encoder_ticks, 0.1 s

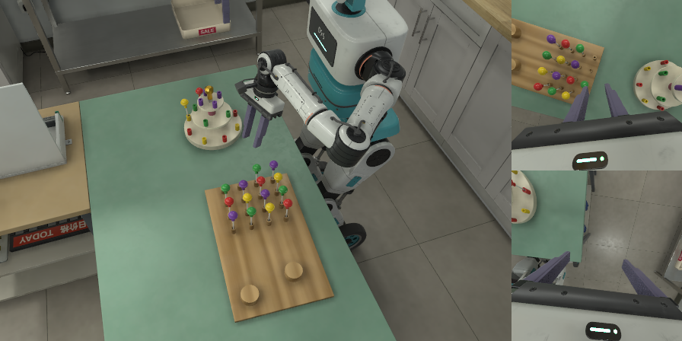R joints 112 79 -87 107 -78 112 -150, 370 -420 231, 0 0 -100, 0 -100 0, 128. L joints 97 48 -79 120 86 -102 94, 437 209 188, 25 9 -96, 40 -91 1, 40. Torso joints 320. Base. Camera 676 1048 1148, -18 -59 -79, -96 29 0
3317,2951,1061,3266,1156,3322,343,128,3147,2598,1147,3412,3027,888,3117,40,320,0,0,2048

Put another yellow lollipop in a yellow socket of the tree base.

3317,2951,1061,3267,1156,3323,344,128,3135,2675,1149,3462,3030,870,3186,40,320,0,0,2048
